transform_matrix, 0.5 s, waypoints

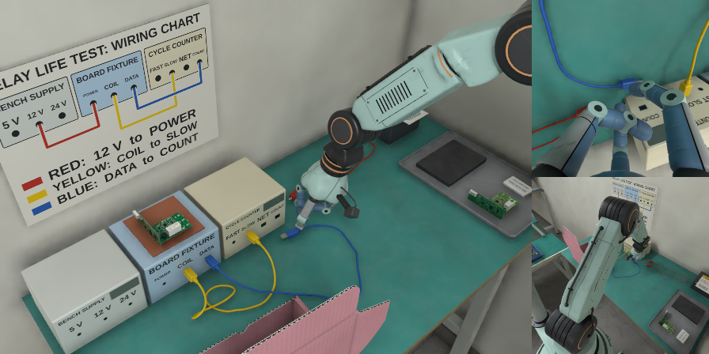R 536 189 852, 19 22 -96, 63 72 29, 31, tips 0 28 103, 18 11 146, -18 11 147. Base. Camera -19 764 1681, 57 -48 -67, -64 -77 0
matrix: -0.755 0.626 0.194 0.536 0.656 0.722 0.219 0.189 -0.003 0.293 -0.956 0.852; gripper: 0.031; thumb: 0.000 0.028 0.103; index: 0.018 0.011 0.146; middle: -0.018 0.011 0.147
base: 0.000 0.000 0.000

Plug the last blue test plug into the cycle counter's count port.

matrix: -0.761 0.617 0.204 0.541 0.649 0.724 0.232 0.196 -0.004 0.309 -0.951 0.815; index: 0.018 0.010 0.146
